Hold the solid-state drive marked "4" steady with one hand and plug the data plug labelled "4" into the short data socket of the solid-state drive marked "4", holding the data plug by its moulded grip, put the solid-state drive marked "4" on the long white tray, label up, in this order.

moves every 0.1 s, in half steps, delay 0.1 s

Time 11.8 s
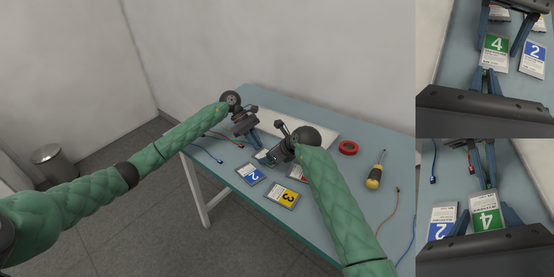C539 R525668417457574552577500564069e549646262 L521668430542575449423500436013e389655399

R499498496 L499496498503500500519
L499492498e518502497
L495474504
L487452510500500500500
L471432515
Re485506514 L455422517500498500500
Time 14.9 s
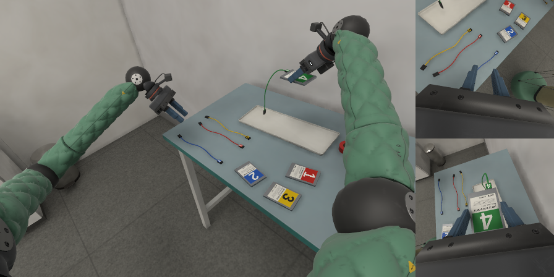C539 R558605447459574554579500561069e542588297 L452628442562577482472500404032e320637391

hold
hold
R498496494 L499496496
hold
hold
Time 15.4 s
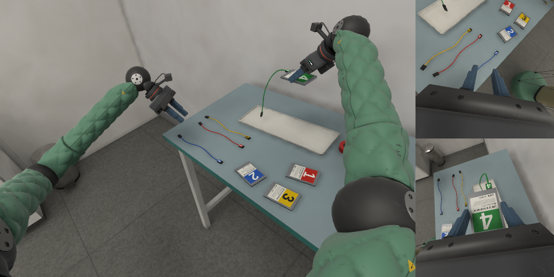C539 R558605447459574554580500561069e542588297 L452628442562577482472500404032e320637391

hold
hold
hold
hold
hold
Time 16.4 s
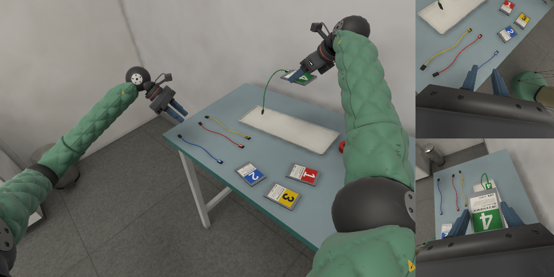C539 R558605447459574554580500561069e542588297 L452628442562577482472500404032e320637391

hold
hold
hold
hold
hold
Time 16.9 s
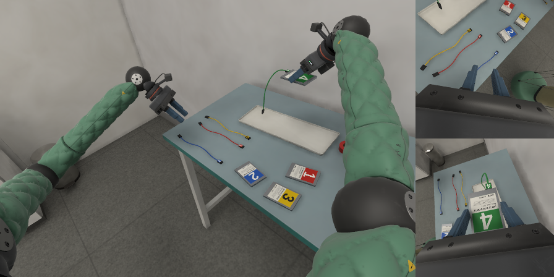C539 R558605447459574554580500561069e542588297 L452628442562577482472500404032e320637391

hold
R503510490
R509530486
R517554479500498500500
R522568476
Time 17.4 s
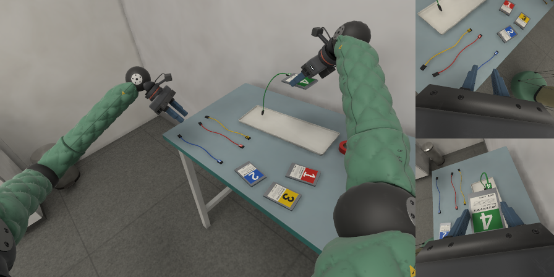C539 R560609445459574554579500561069e542590296 L452628442562577482472500404032e320637392

R525580473501496502500
R524590472
R525594471500498500500
R525596471
R526596475500506500500e478540507
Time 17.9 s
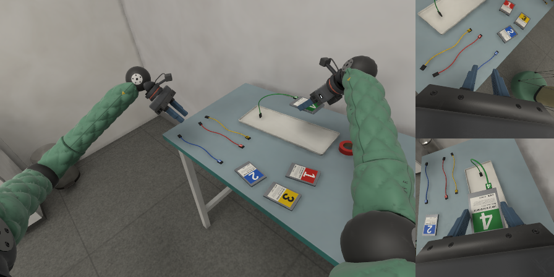C539 R566630440457573553578500563069e545602292 L452628442562577482472500404032e320638391

R525592481500514500500
R522586483500518500500
R520578487502520499500
R516566488502514499500
R508556491500508500500
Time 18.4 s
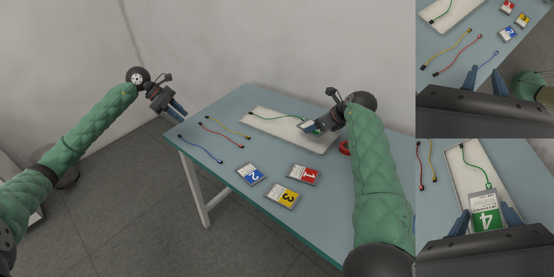C539 R573655436464574557585500553069e546617286 L452628442562577482472500404032e320638392

R504540492
R500528493
R498516494
R496506495
R499500496
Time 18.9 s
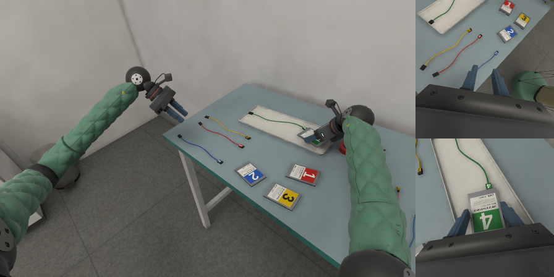C539 R574667436466574558586500550069e544621285 L452628442562577482472500404032e320638392

hold
hold
hold
R499496496500500500515
R498492494
R501478492
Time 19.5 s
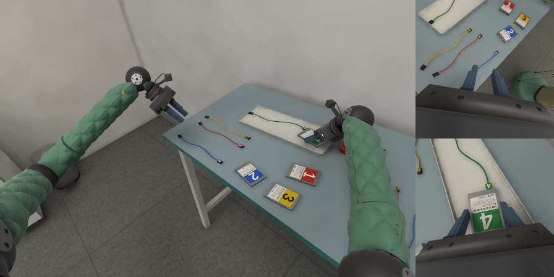C539 R574667436466574558586500551069e544621285 L452628442562577482472500404032e320638392

R503458488
R504438479
R507428467
R509422456e525492476
R510422447e528496471
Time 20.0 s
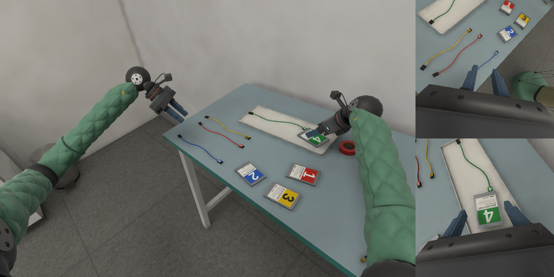C539 R576655431466574558586500550084e550621280 L452628442562577482472501404032e320638392

R508430444e529498468
R509436446
R506448452 L499496498
R506456458
R503466465
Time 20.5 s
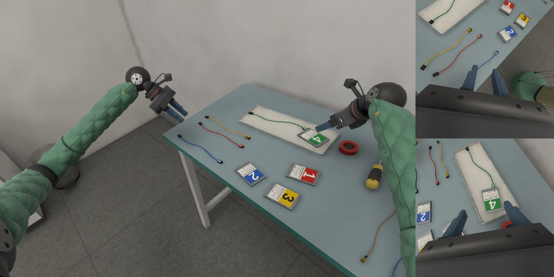C539 R578640419466574559586500550084e560622266 L452628442562577482472500404032e320638391

R501472474
R501482484
hold
hold
hold
hold
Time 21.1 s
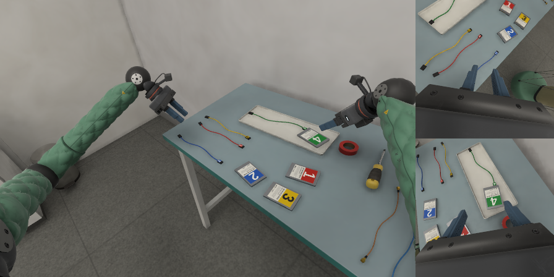C539 R578635414466574558586500550084e564621262 L452628442562577482472500404032e320638392

R499496496
R498494494
R498492494
hold
hold
hold
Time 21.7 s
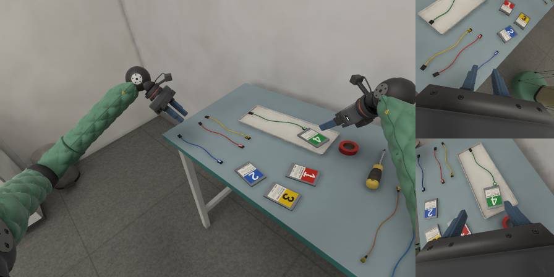C539 R578634413466574558586500550084e564621261 L452628442562577482472501404032e320638391

hold
hold
hold
hold
hold
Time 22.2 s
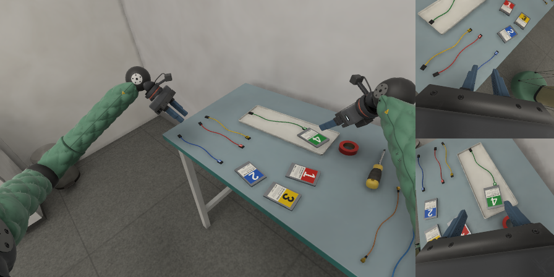C539 R578634414466574558586500551084e564621261 L452628442562577482472500404032e320638391

hold
hold
hold
hold
hold
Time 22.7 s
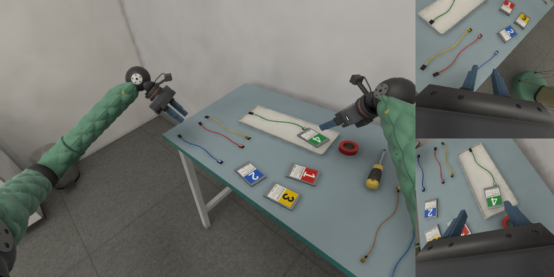C539 R578634413466574558586500551084e564621261 L452628442562577482472500404032e320638391

done
